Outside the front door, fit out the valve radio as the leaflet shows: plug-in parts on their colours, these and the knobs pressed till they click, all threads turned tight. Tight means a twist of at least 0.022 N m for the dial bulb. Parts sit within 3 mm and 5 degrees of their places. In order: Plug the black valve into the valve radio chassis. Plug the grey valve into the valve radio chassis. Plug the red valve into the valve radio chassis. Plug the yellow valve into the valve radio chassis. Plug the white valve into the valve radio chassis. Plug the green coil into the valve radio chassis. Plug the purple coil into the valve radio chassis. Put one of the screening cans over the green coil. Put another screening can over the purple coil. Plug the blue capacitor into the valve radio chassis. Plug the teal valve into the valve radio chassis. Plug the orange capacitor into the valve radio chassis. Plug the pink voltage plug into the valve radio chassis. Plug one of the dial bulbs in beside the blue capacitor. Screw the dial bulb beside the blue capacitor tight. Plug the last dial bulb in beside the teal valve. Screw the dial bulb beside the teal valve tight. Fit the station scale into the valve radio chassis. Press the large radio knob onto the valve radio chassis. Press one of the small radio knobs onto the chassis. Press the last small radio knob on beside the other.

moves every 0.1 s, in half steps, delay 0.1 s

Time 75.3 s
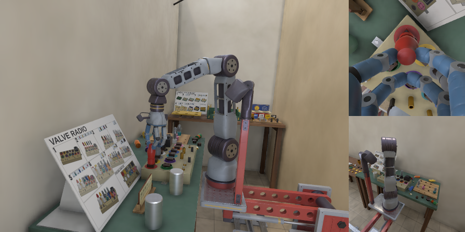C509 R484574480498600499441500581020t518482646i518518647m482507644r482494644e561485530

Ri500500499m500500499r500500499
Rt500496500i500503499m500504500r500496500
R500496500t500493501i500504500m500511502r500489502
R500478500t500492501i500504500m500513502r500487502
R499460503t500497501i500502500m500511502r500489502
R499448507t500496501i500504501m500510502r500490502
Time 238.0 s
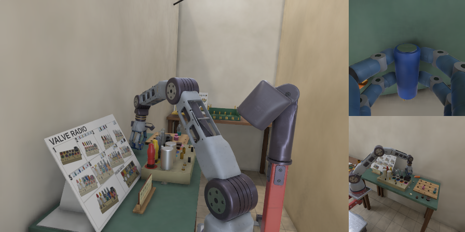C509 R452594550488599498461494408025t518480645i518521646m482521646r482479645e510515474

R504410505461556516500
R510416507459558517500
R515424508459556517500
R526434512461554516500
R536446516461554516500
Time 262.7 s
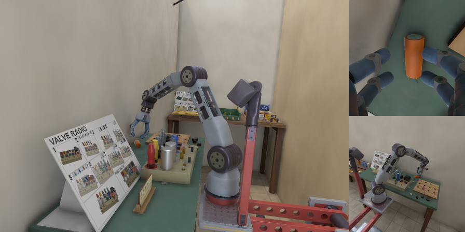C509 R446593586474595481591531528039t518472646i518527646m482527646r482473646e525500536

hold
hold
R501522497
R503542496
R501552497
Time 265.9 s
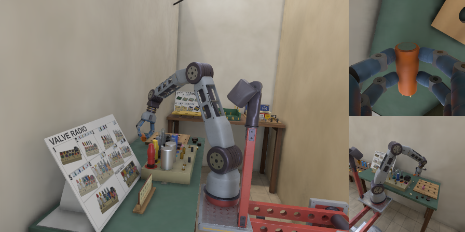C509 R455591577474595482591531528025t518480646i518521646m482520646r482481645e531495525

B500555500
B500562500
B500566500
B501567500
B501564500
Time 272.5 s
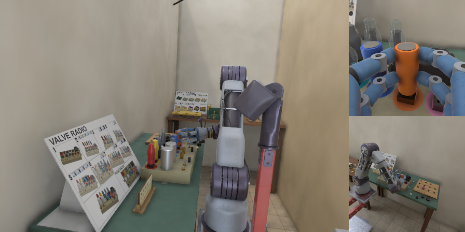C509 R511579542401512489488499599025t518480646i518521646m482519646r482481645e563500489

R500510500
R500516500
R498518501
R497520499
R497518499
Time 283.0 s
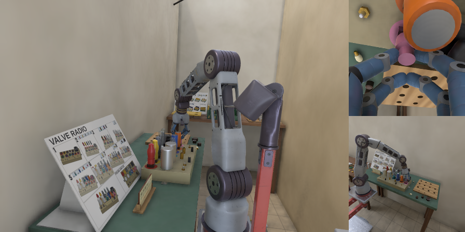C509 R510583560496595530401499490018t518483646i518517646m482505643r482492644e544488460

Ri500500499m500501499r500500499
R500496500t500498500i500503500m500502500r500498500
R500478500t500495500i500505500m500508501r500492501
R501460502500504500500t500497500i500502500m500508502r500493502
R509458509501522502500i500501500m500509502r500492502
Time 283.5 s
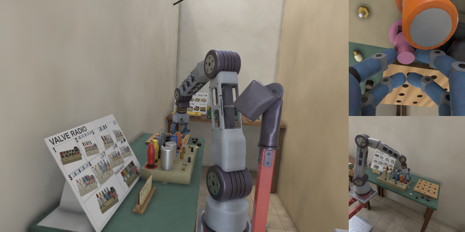C509 R510580560495595530401498490025t518479646i518520646m482510643r482488644e545488459

R517472517499544507500t500501500m500507502r500494502
R525490521498560510500m500506502
R530506526498568510500r500497501
R528514527498570510500m500503501r500498501
R525516526499570512500r500498501
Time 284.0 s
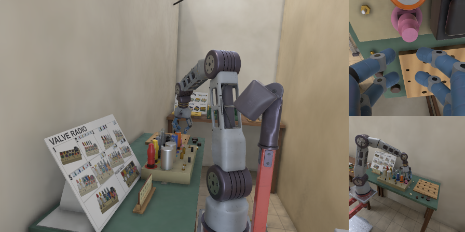C509 R516576565503595530406492534025t518479646i518520646m482519646r482481646e544489463

R524518524499570512500i500501500
R525518521498572510500
R523518520498572510500
R523516520499570512500
R521516521499570512500
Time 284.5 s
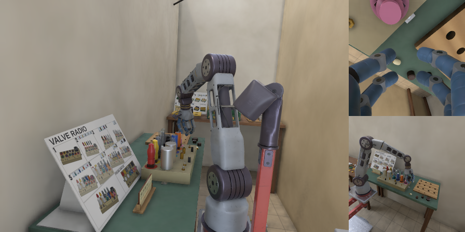C509 R522580571510597524446486583026t518479646i518521646m482521646r482479647e543492471

R523518520498572510500
R520518519498572510500
R522518519499570512500
R522518519499570512500
R523520520499570512500
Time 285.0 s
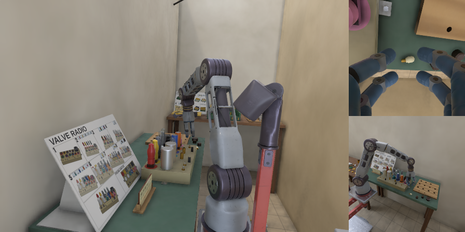C509 R528585576513598515507485599026t518479646i518521646m482521646r482479647e543495481

R521520521498570510500
R523520520498572510500
R522522519499572512500
R525522519499570512500
R523526520499570512500
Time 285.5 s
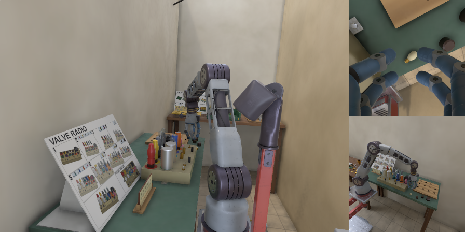C509 R533590581509599506565490575026t518479646i518521646m482521646r482479647e544500490

R523528520498570510500
R522530519498568510500
R519532518498562510500
R514530511499550507500
R507524506501536506500
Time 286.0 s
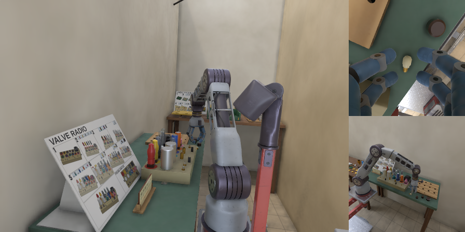C509 R538598585502600500597498526026t518479646i518521646m482521646r482479647e547505497

R504514503502520504500
hold
hold
hold
R499512498499496498500
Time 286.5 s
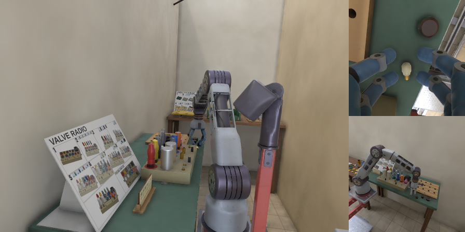C509 R539600586500600501599500514026t518479646i518521646m482521646r482479647e548505498

R497524499499492498500
R497530499
R499524498t501501500i500499500m500499500r500502500
R500518500t501504500i500496500m500496500r500505500
Ri500492500r500505500
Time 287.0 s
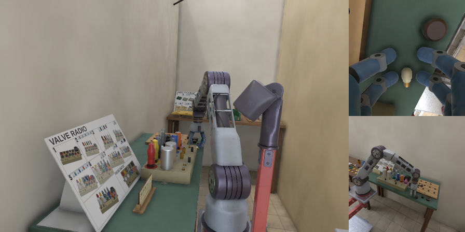C509 R539606586501600500598499517024t519480646i518520646m482520646r482481647e547506499

R500504500t500504500i500496500m500496500r500505500
Rt500504500i500496500m500496500r500505500
Rt500504500i500496500m500496500
Rt499500500i500499500m500499500r500501500
Rt500502499i500496498m500495498r500506497
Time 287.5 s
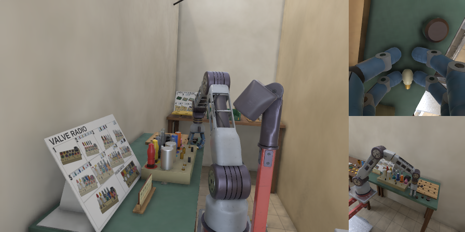C509 R538606586500600500598500517011t519486646i518514646m482515647r482485647e547506499

Rt500505498i500492497m500490496r500511496
Rt500507497i500489496m500488495r500513495
Rm500488495r500512495
R500496500i500496498r500512495
R500478500
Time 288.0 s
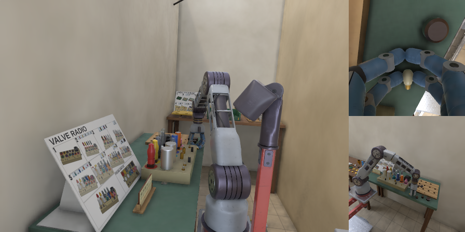C509 R539606586501600500598499517000t518491644i518505643m482514646r482487646e547506499

R499458498499496503500t500495502i500507502m500497499r500503499
R494444487489484510500
R491442471478472519500t500497501i500504501m500495498r500505498
R486446456472462531500t500504498i500496498m500489496r500511495
R485452445472456539500t500506498i500492497m500488495r500512495
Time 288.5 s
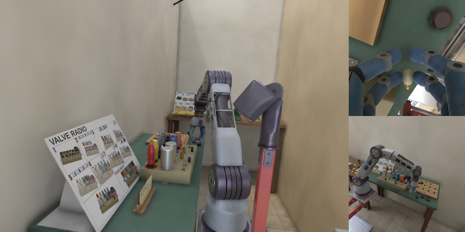C509 R536594580489599487593514533005t518488645i518509644m482515646r482487646e550505498

R484462441477454546500
R484468441482456550500i500497499
R484472441487458557500
R485474443493460561500t500495501i500506502m500497499r500503499
R485476445500466562500
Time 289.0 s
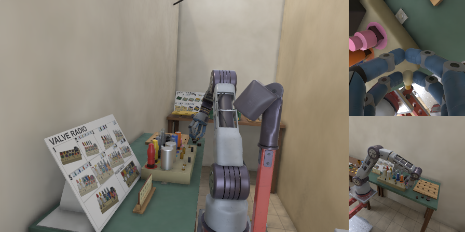C509 R531585564458583464559555559000t518491644i518506643m482515646r482487646e556504497

R485478445505470562500t500497501i500504502m500495499r500505499
R486480447510474564500t500503499i500496499m500489496r500511496
R486480447517478565500t500505498i500493497m500488495r500512495
R486478447523486564500r500512495
R485478445528490564500
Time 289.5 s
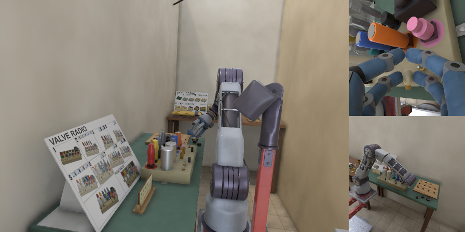C509 R527578550427555460509566575000t518491643i518505642m482514646r482487646e562501492

R485480445533494562500
R485480445536500558500i500498500
R485480443541506554500t500499501i500502501m500493498r500508497
R483482440542508553500t500496502i500507503m500497499r500503499
R483484435545512550500t500497501i500504501m500495498r500505498
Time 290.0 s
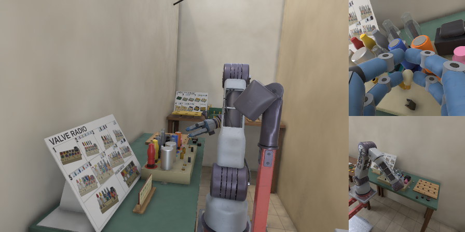C509 R522572536406523473482534592001t518490644i518507643m482515646r482487646e565497483

R481490436544516543500t500502499i500498499m500489496r500510496
R484502446540516534500t500504498i500494497m500488495r500512495
R488518459532514525500
R494532478518508514500i500497499
R498536490507502506500t500501500
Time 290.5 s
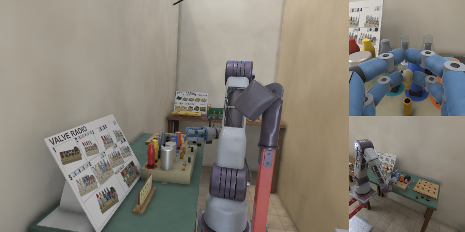C509 R519573524401501489489501599000t518491643i518505642m482514645r482487646e567495480

R499526498
hold
hold
hold
R498508501499500498500
R499514503
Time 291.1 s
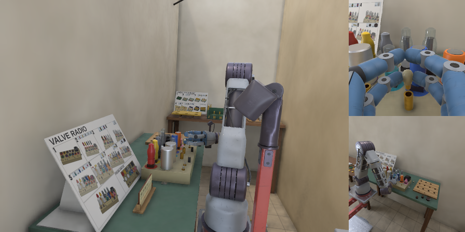C509 R518577524401500489489500599000t518491644i518505643m482514645r482487646e567497483

R499516503497500499500
R500514500
R499510498
R500508500
R500508500
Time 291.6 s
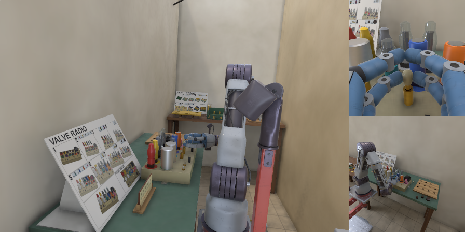C509 R518580524401501489489501599000t518491644i518505643m482514645r482487646e568498486

R500510500
hold
hold
hold
Rm500489496
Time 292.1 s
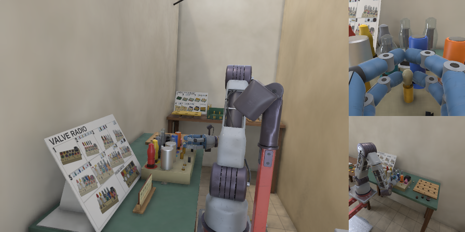C509 R518582524401501489489501599000t518491644i518505643m482514645r482487646e568499487

Rt500498501i500502501m500493498r500507497
Rt500493502i500509503m500499500r500499500
Rt500490503i500514504m500504501r500494501
Rm500505501r500493501
Rm500505501
Rm500503500r500497500
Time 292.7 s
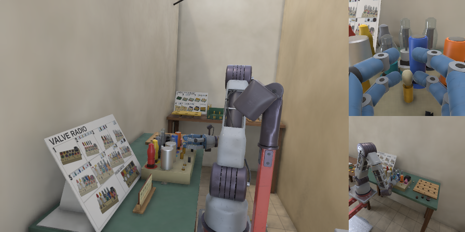C509 R518582524401501489489501599020t518482647i518517646m482518647r482482647e568499487

Rm500501500r500499500
R500500500501500497500
R504500503506496484500
R504500505511490471500
R504500505515488460500
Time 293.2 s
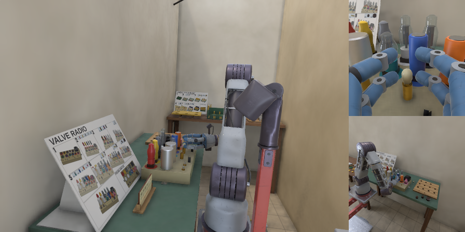C509 R519582525402511486486499599022t518481647i518519647m482520647r482480647e567497483

R504500505517486452500
R504498505519486447500
R503498505522484443500
R503500505523484441500
R502500504522482439500
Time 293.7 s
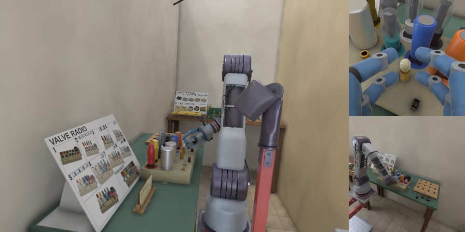C509 R520583526420557480470491595022t518481647i518519647m482520647r482480647e559489465

R499498503522482439500
R497498504524482438500
R496498502524484438500
R496498500521484442500
R494498501521484446500
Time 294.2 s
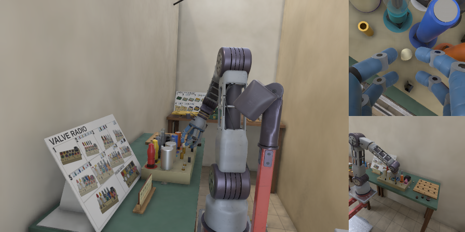C509 R521584526464592487452493587022t518481647i518519647m482520647r482480647e552486450

R494500501520486449500
R494500501518488454500
R494502501515490462500
R496502500510492478500
R497500499
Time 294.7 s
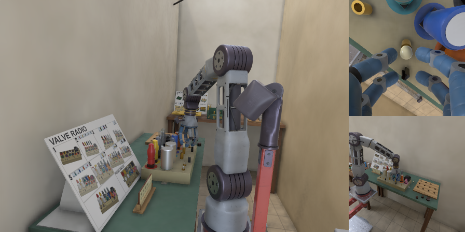C509 R520585527499600500442500581022t518481647i518519647m482520647r482480647e550485446

R500500500499500498500
R500500500
hold
R500500500500498500500t500502500i500498500m500498500r500502500
R498500501500492500500t500506500i500495500m500495500r500505500
R497500499501488502500r500505500
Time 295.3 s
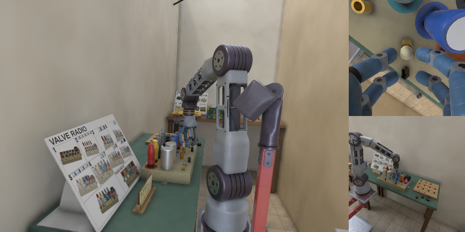C509 R521585527500600500441500581020t518482647i518518647m482519647r482481647e550485446

R499500498501494502500t500505500i500495500m500495500r500505500
R501500497500510500500t500502499i500498499m500498499r500502499
R506500493500554500500t500506497i500492497m500493497r500507497
R507500486500596500500t500510495i500486493m500488494r500513494
R505500482500618500500t500512495i500484493m500487494r500514494
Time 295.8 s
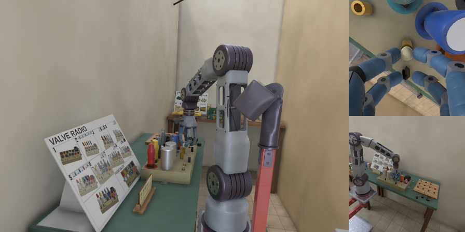C509 R521585526500600500458500591012t518486646i518515646m482511645r482488645e551485444

R500500482498622501500i500483493m500490496
R496498482498622501500
R492498484500622500500
R489498485499622498500
R488498488500616500500t500509497i500488496m500495498r500505498
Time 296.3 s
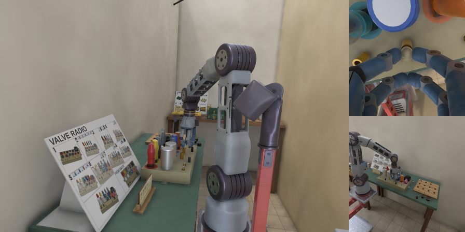C509 R520585522500600500560500580010t518487646i518513646m482506643r482494643e552485441

R490498493500582500500t500503499i500496499m500498500r500502500
R494498496500540500500t500500499i500501500m500501500r500499500
R499500498500510500500t500500499
R503500501500488500500t500499499i500501499m500501499r500499499
R507500506500448500500t500499500m500501500
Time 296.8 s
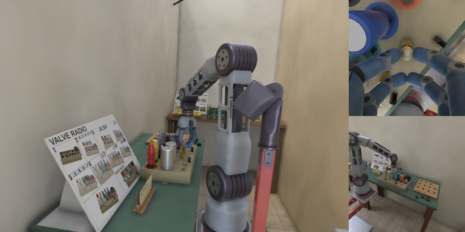C509 R519585520500600500590500543014t518485646i518515647m482507643r482493643e552485440

R511500510500406500500t500497500i500503500m500503500r500497500
R513500514500384500500t500496500i500504500m500504500r500497500
R509500515500378500500t500497500i500503500m500504501r500496501
R506500517500378500500m500506502r500494502
R502500519500378500500m500507503r500493503
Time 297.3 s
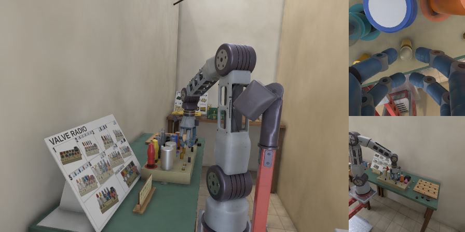C509 R521584523500600500525500597021t518481646i518519646m482511643r482489643e551485442

R498500519500378500500r500493502
R494500516501386502500t500501500i500500501m500502502r500498502
R494500511501420502500t500504500i500497501m500497501r500502501
R498500505500458500500i500496501
Rt500504500i500495500m500495500r500504500
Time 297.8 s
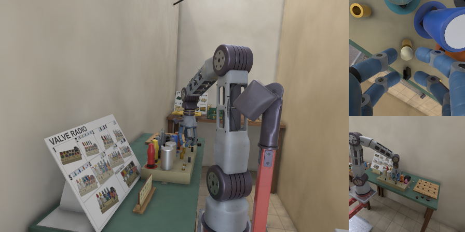C509 R520584527499600500440500580018t518483646i518518647m482516647r482484646e550485446

R501500497500510500500t501500500i500498499m500499500r500501500
R503500492500554500500t500503499i500493497m500494498r500506498
R505500487500596500500t500507497i500488495m500489495r500511495
R505500482500618500500t500511496i500483493m500484493r500515493
R502500481500622500500m500488495
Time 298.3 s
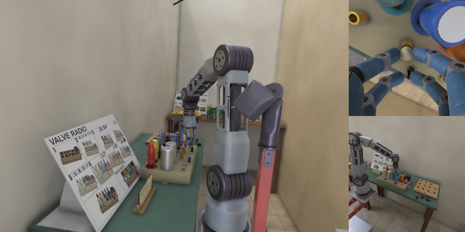C509 R521585525500600500478500598011t518486646i518514646m482507644r482493644e551485443

R498500481500622500500t500510496
R493500481498622501500r500509497
R491500485498622501500
R488500488497616499500t500508497i500488495m500494497r500507497
R489500492499580498500t500503499i500496499m500498499r500502499
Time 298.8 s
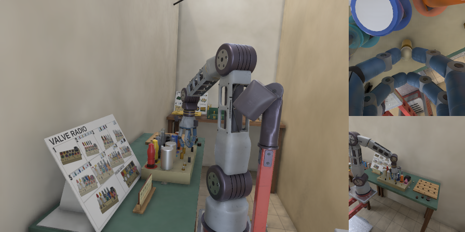C509 R520585521499600500576500565010t518486646i518513646m482505644r482494644e552485441

R494500496500540500500t500499500i500501500m500500499r500499500
R499500498500510500500m500501500
R503500501500490500500t500499500i500501500r500499500
R507500506500446500500t500499500m500501500r500499499
R511500510500406500500t500497500i500503500m500503500r500497500
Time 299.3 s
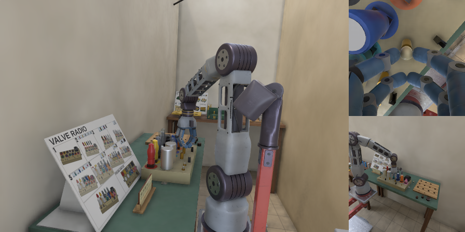C509 R519585520500600500587500548014t518485646i518515646m482507644r482492644e552485440

R513500514500384500500t500496500r500497500
R509500515501380502500t500498500m500505501r500495501
R506500517501378502500i500502500m500508502r500494502
R502500519500378500500m500508502r500493502
R498500519502378499500t500499500m500507502r500494502
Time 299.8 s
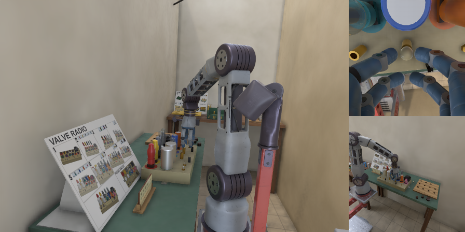C509 R521585524499600500504500600021t518481646i518518646m482514645r482486645e551485443

R495500518500384500500t500501500i500499500m500501501r500499501
R494500511500418500500t500504500i500496500m500497501r500503501
R496500506500458500500
R498500501t500504500i500496500m500495500r500504500
R501500497500510500500t500499500i500499500m500499500r500501500
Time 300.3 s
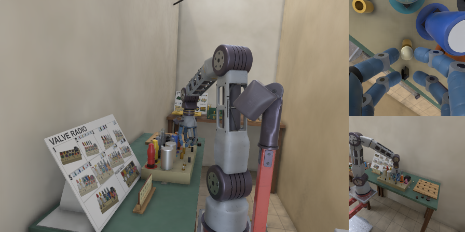C509 R520585527500600500438500578015t518485646i518516646m482515647r482485647e550485446

R505500491500554500500t500504498i500493497m500493497r500507497
R507500486500596500500t500508497i500487495m500488495r500512495
R505500482500618500500t500511496i500484493m500485493r500515493
R500500482500622500500r500511495
R496500482500622500500t500510496i500484494m500491496
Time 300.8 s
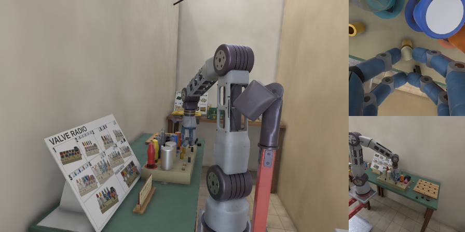C509 R521585524500600500500500600011t518487646i518514646m482506643r482494643e551485443

R494500483500622500500
R491500485500624500500i500485494
R488500488498616501500t500508497i500489495m500493497r500507497
R489500492498580501500t500503499i500496499m500498499r500502499
R494500496500540500500t500500499i500501500m500501500r500499500
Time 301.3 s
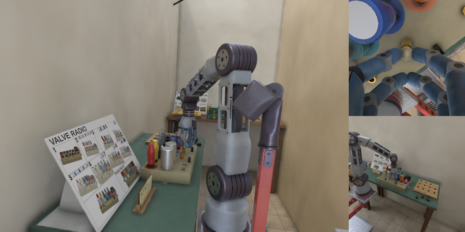C509 R519585520500600500586501551011t518486646i518513646m482506643r482494643e552485440

R500500500500510500500t500499500
R503500501500490500500i500501500m500501500r500499500
R507500506500448500500t500499500m500501500r500499500
R511500508500406500500t500497500i500503500m500503500r500497500
R513500514500382500500i500503500
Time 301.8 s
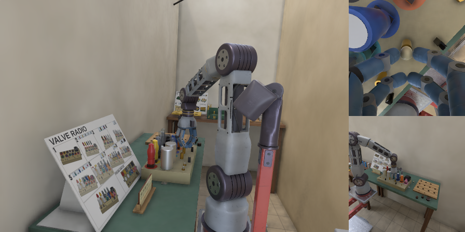C509 R520585521500600500578500562015t518484646i518515646m482508644r482492644e552485441

R509500515500378500500m500504501r500496501
R507500519500378500500m500507502r500493502
R502500519500378500500i500501500m500508502r500493502
R498500519501378502500t500499501m500507502r500494502
R494500516501386502500i500501500r500496501
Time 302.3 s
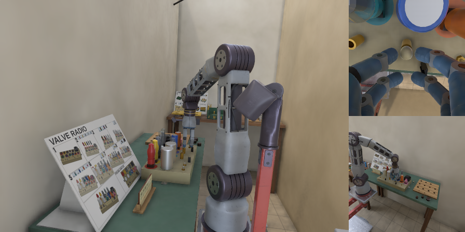C509 R521585525500600499482501598021t518482646i518518646m482516646r482484645e551485444

R496500511502426499500
hold
R500500500500496500500m500501500
Rr500499500
hold
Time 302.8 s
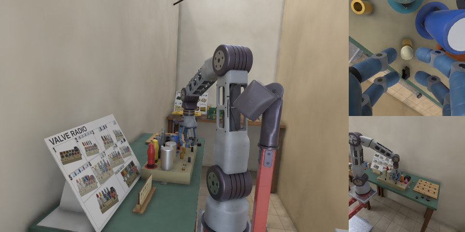C509 R521585527500600500442500582022t518481647i518519646m482519646r482481646e550485446

R498500501500498500500t500503499i500499500m500498500r500501500
R498500501500492500500t500506499i500496500m500495500r500504500
R498500501500488500500
R500500500500494500500t500504500i500496500m500495500r500504500
R502500499500510500500t500500501i500496500r500504500
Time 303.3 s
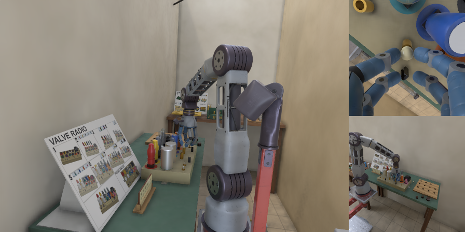C509 R520585527500600500438500579014t518486646i518516646m482514647r482484646e550485446

R504500494500552500500t500502499i500497499m500497499r500503499
R505500487500594500500t500506497i500491496m500492496r500508497
R505502482500618500500t500511495i500486493m500486493r500513494
R502500481500622500500t500511495i500485493
R498500481500622500500i500485494m500491496r500508496
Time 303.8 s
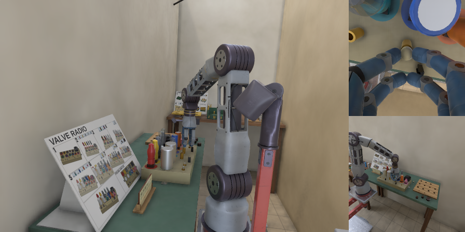C509 R521585524500600500510500599011t518487646i518514645m482505643r482493643e551485443

R492500482500622500500t500511496r500507497
R489498485500624500500m500493498
R488498488498616501500t500508497i500489496m500495498r500505498
R490500493498580501500t500503499i500496499m500498499r500502499
R495500498500540500500t500500499i500501500m500500499r500500499
